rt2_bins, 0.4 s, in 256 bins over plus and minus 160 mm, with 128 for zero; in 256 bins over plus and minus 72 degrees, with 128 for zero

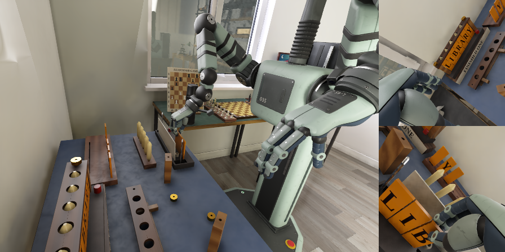R 438 -162 97, 8 -1 -100, 100 -1 8, 0, tips 11 31 104, 20 44 105, 4 44 105, -9 36 47. L 474 356 309, 1 0 -100, -97 26 -1, 81, tips 13 10 103, 18 -89 104, 3 -89 105, -11 -90 102. Base. Camera 729 503 463, -42 -81 -41, -90 42 10

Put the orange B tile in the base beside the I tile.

0 128 128 128 128 128 128 246 128 115 132 130 135 131 128 135 131 128 128 128 128 128 128 128 128 128 0 128 128 128 128 128 128 128 128 128 128 128 128 128 128 128
